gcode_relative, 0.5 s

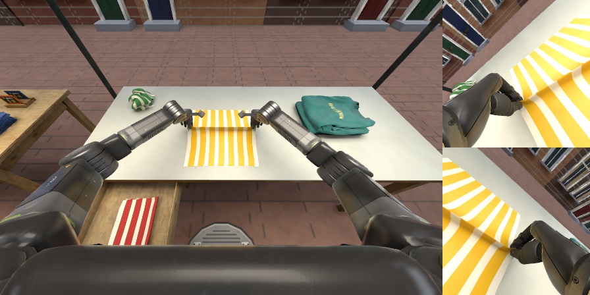R 627 -171 866, 4 0 -100, 100 0 4, 0, tips 14 40 125, 20 52 126, 4 51 125, -13 47 122, -28 49 109. L 629 167 866, 4 0 -100, -100 0 -4, 0, tips 14 -39 125, 20 -51 126, 4 -50 125, -12 -47 122, -28 -48 109. Base. Head 0 54. Camera 69 0 1446, 58 0 -81, 0 -100 0

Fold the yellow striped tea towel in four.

T1 G91 G1 X0.2 Y-0.3 Z3.6 A0.0 B-0.2 C0.0 S0.3
T2 G91 G1 X-0.8 Y-0.3 Z3.2 A0.1 B-0.3 C0.0 S0.0
